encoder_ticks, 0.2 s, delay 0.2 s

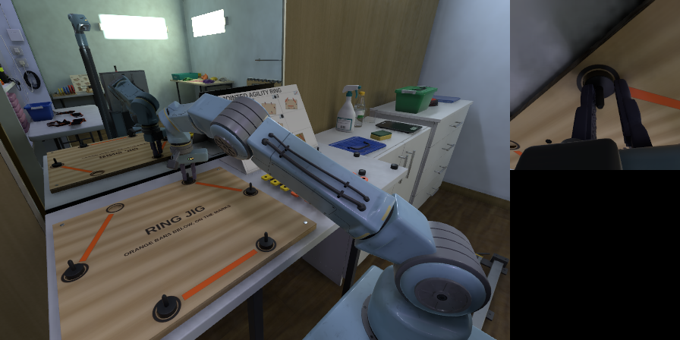R joints -26 57 -36 53 3 93 -2, 716 143 38, 0 0 -100, -48 -88 0, 19. Torso joints 411. Base. Camera 25 400 399, 70 -56 -44, -63 -77 -3
1751,2699,1637,2646,2080,3107,2025,19,411,0,0,2048

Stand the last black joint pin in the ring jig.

1754,2700,1637,2629,2071,3125,2024,19,411,0,0,2048
